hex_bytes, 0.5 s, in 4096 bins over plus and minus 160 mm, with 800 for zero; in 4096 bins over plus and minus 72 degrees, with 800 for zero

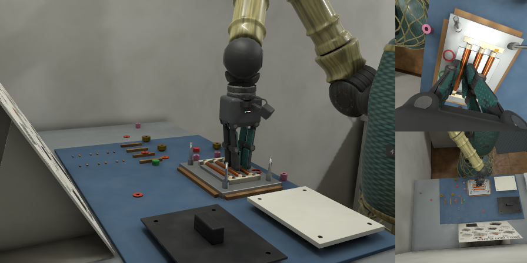R 102 294 913, 0 100 0, -89 1 -46, 16. Base. Camera 342, 1 24 97, 100 -3 0

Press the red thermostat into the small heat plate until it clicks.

7FA7FA3FC7FF803801960800800800
